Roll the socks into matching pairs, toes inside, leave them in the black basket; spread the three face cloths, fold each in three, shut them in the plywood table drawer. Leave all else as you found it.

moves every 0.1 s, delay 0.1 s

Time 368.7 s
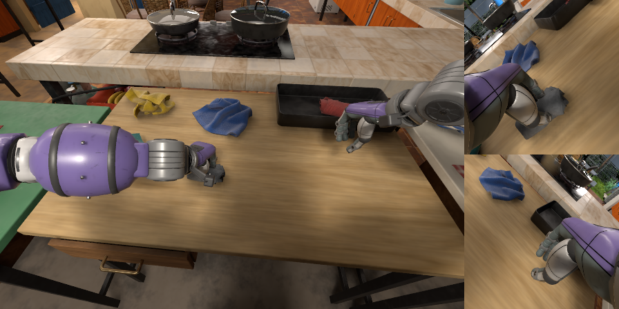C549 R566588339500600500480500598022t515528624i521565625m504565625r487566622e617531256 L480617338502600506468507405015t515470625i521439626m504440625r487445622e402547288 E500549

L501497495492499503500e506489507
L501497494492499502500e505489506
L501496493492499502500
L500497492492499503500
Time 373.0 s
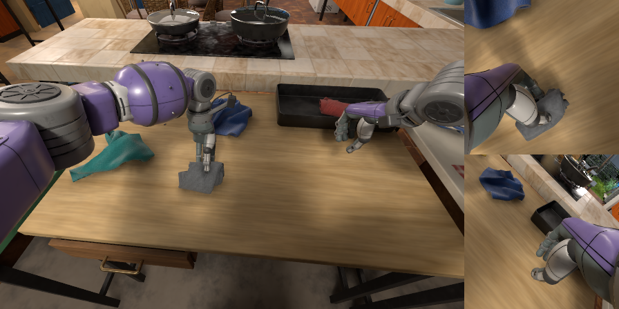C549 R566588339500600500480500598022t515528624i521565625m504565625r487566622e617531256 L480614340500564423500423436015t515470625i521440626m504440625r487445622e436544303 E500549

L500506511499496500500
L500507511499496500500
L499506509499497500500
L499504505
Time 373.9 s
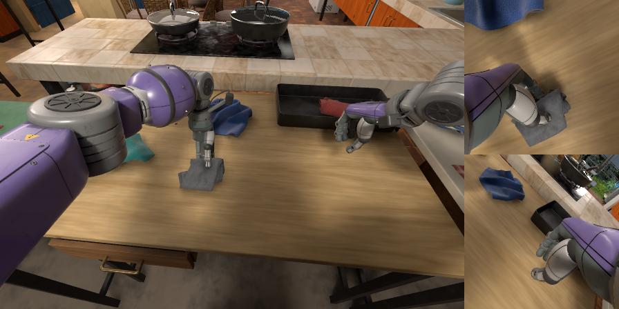C549 R566588339500600500480500598022t515528624i521565625m504565625r487566622e617531256 L480617345505562421504421439015t515470625i521440626m504440625r487445622e447547303 E500549

L500500499505500500500t500516500i500482500m500481500r500477501
L499500501512500501500t500517499i500481499m500481499r501481500e467489500
L499499501515500501500m500487499
L500499501516500501500r500492499
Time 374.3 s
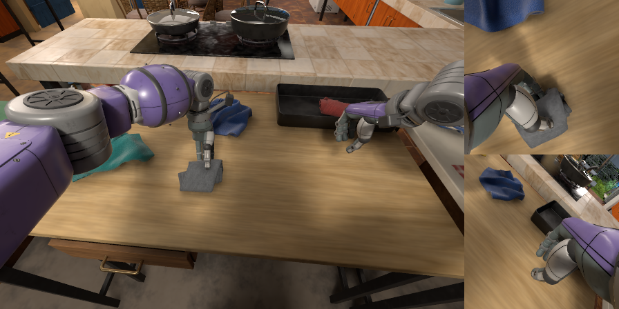C549 R566588339500600500480500598022t515528624i521565625m504565625r487566622e617531256 L479617345504567426505426433045t515483625i521423626m504423626r487425623e440545303 E500549

L500499502517500501500r500494499
L500498502517500501500
L500498501514500500500
L500499501511500500500
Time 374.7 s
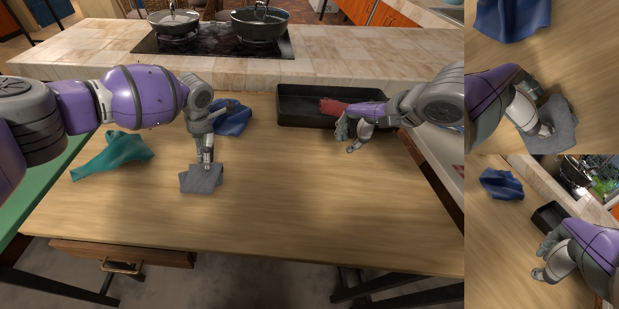C549 R566589339500600500480500598022t515528624i521565625m504565625r487566622e617531256 L479617347503584446506446416056t515488624i521418625m503417625r487418621e427541301 E500549

L500500502510500501500e492493499
L500500503509500501500
L500500502507500500500
L500499502506500500500
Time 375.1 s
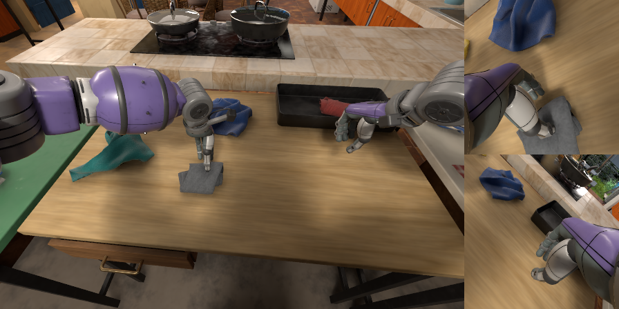C549 R566588339500600500480500598022t515528624i521565625m504565625r487566622e617531256 L479617348502591460506460409056t515489624i521418625m503417625r488417621e423538300 E500549

L500500502505500500500
L500500503505500500500
L500501502505500500500
L500501502504500501500
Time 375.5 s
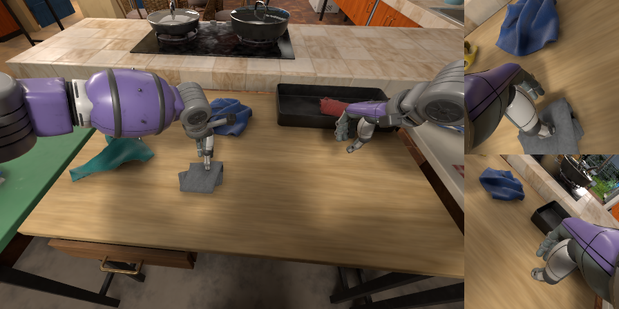C549 R566588339500600500480500598022t515528624i521565625m504565625r487566622e617531256 L479617349502595468506467406056t515489624i521418625m503417625r488417621e421538300 E500549

L500500501502500501500
L500500501501500500500
hold
hold
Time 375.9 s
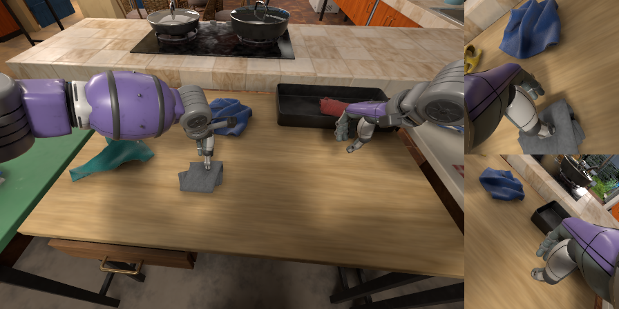C549 R566588339500600500480500598022t515528624i521565625m504565625r487566622e617531256 L479617350502596472506472404056t515489624i521418625m503417625r488417621e421538300 E500549

hold
hold
L500496499502500500500
L500491499504500500500
L500488499506500500500
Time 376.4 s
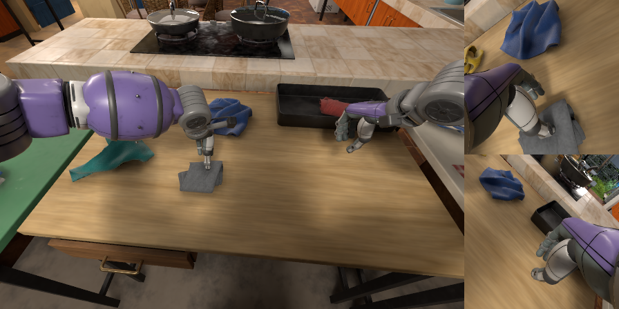C549 R566588339500600500480500598022t515528624i521565625m504565625r487566622e617531256 L479615350502597474506474404056t515489624i521418625m503417625r488417621e420537299 E500549

L500488499507500501500
L500487499507500501500
L499487500507500501500e495490498
L499487499507500501500
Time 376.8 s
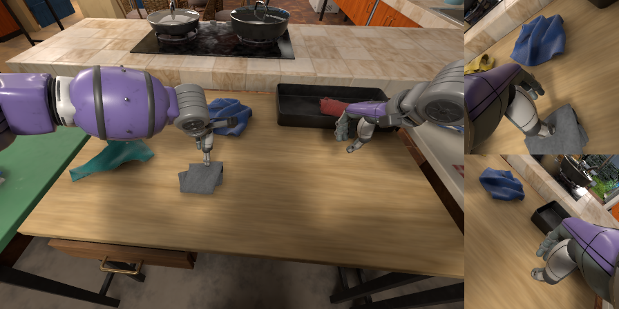C549 R566588339500600500480500598022t515528624i521565625m504565625r487566622e617531256 L479610350501599484507484402056t515489624i521418625m503417625r488417621e417535299 E500549

L500486499508500500500
L499486498507502500500
L496486497505504500500
L490485494503506500500
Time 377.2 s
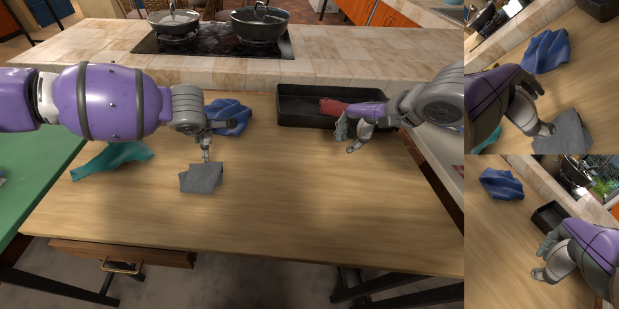C549 R566589339500600500480500598022t515528624i521565625m504565625r487566622e617531256 L478604349500600495504495400056t515489624i521418625m503417625r488417621e413531297 E500549

L483485492502507500500
L476486489501508500500e471489482
L472487486501509500500e468488478
L470488485501509500500
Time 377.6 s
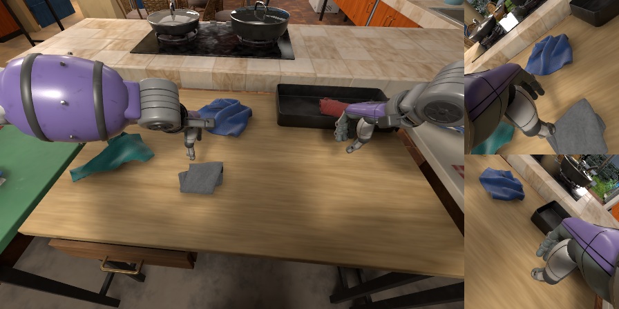C549 R566588339500600500480500598022t515528624i521565625m504565625r487566622e617531256 L470598346500600498494498400056t515489624i521418625m503417625r488417621e405528292 E500549

L467489485501508500500
L468490486501507500500
L471493488500506500500
L472494490500505500500
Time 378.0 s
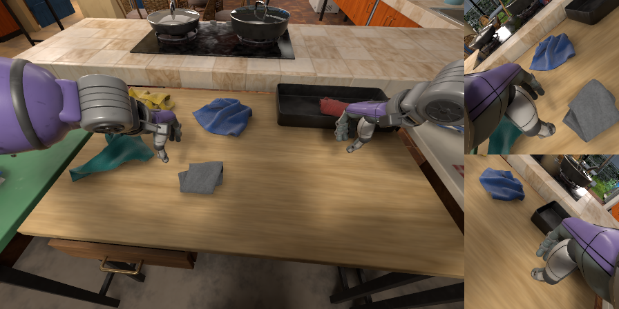C549 R566588339500600500480500598022t515528624i521565625m504565625r487566622e617531256 L457593339500600500482500402056t515489624i521418625m503417625r488417621e391525279 E500549

L473494491500503500500e480496473
L473494492500502500500
L473495493500502500500
L473497492499502500500
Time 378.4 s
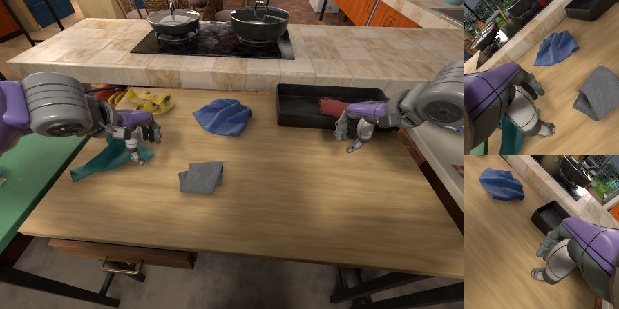C549 R566588339500600500480500598022t515528624i521565625m504565625r487566622e617531256 L444591336500600501477500403056t515489624i521418625m503417625r488417621e382524268 E500549

L474496493499502500500
L476496494500502500500
L476497494500502500500
L476498494
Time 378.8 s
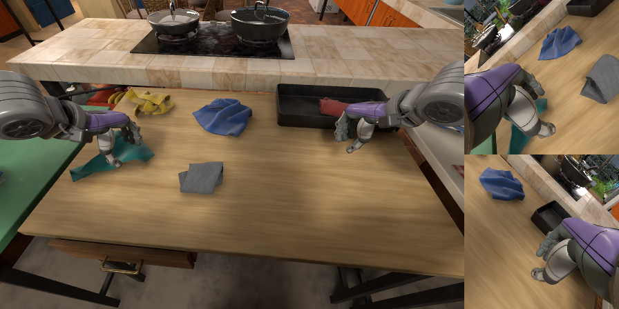C549 R566588339500600500480500598022t515528624i521565625m504565625r487566622e617531256 L433589333500600500474500404056t515489624i521418625m503417625r488417621e376526257 E500549

L478498495500501500500
L480499496500502500500
L481499496
L482499497500501500500
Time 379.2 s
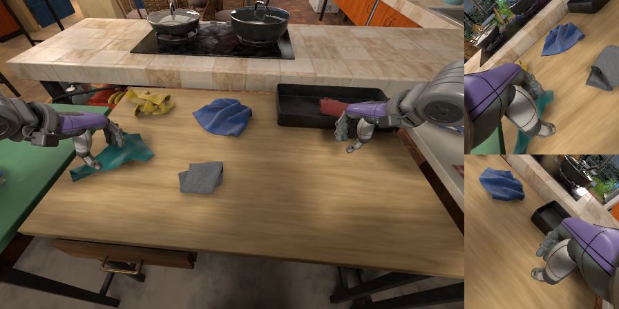C549 R566588339500600500480500598022t515528624i521565625m504565625r487566622e617531256 L424589330500600500471500404056t515489624i521418625m503417625r488417621e373527248 E500549

L485500498
L492500499
L497500499
hold
